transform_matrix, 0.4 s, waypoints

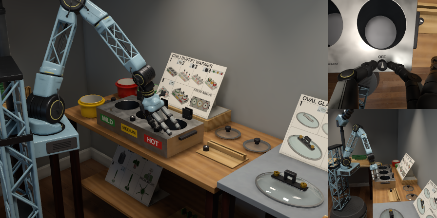R 562 -122 139, 23 0 -97, 28 -96 7, 26, tips 0 -26 175, 30 125 157, 0 24 178, -30 129 153. Base. Camera -287 -1910 1066, 41 82 -39, 90 -44 0
matrix: 0.932 0.280 0.232 0.562 0.287 -0.958 0.001 -0.122 0.223 0.066 -0.973 0.139; gripper: 0.026; thumb: 0.000 -0.026 0.175; index: 0.030 0.125 0.157; middle: 0.000 0.024 0.178; ring: -0.030 0.129 0.153
base: 0.000 0.000 0.000

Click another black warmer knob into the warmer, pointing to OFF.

matrix: 0.932 0.280 0.232 0.562 0.287 -0.958 0.001 -0.122 0.222 0.065 -0.973 0.143; gripper: 0.046; thumb: 0.000 -0.036 0.175; middle: 0.000 0.033 0.178; ring: -0.030 0.126 0.156
